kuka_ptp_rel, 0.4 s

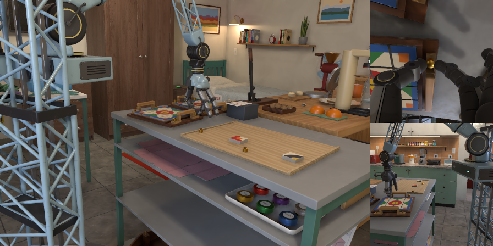R joints 20 45 -1 111 3 23 77, 629 -221 54, 1 0 -100, -18 -98 0, 13, tips 0 -21 175, 30 100 173, 0 16 178, -30 106 171. Torso joints 658. Camera -655 -899 373, 84 48 -26, 50 -86 3

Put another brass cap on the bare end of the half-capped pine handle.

PTP_REL {A1 0.00, A2 0.18, A3 0.00, A4 -0.04, A5 0.02, A6 -0.14, A7 -0.02}
GRIP(13.0)
SET_thumb({thumb_x 0.0, thumb_y -5.7, thumb_z 1.6})
SET_middle({middle_x 0.0, middle_y 8.3, middle_z 2.6})
